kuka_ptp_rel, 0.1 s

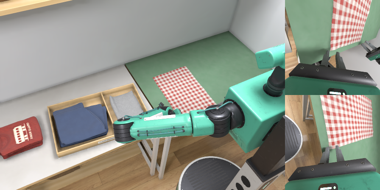R joints 45 48 -105 138 -4 -76 10, 347 -122 820, 56 23 -80, 82 0 58, 21. L joints 71 65 -116 123 88 -27 36, 365 185 823, -2 -64 -77, -14 -76 63, 22. Torso joints 688. Base. Camera -338 843 2166, 57 -31 -76, -45 -89 3

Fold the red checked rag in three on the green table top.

R: PTP_REL {A1 1.08, A2 -0.43, A3 0.85, A4 0.45, A5 3.59, A6 -1.01, A7 -0.63}
R: GRIP(25.3)
L: PTP_REL {A1 0.91, A2 -0.13, A3 0.09, A4 0.95, A5 -1.69, A6 -1.58, A7 -1.13}
L: GRIP(25.8)
